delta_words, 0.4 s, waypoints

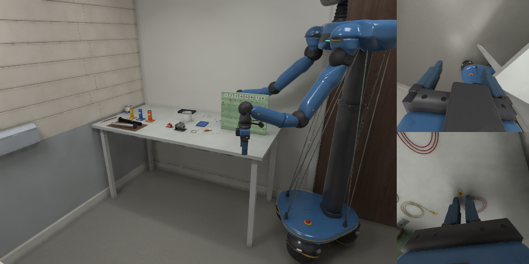R 358 702 2120, 7 99 -12, 85 0 53, 16. L 233 582 1261, 0 100 0, 9 0 100, 94. Base. Camera 716, -1 36 93, 100 2 0

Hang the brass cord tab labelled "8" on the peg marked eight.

R down 1 close 16 L right 0 B500500500
